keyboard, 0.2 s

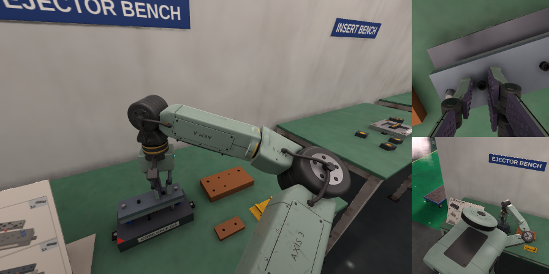R -128 371 332, -1 100 0, -99 -1 -12, 17. Base. Camera 496, 0 49 87, 100 0 0

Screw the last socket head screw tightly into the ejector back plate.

> w1 q21 x1
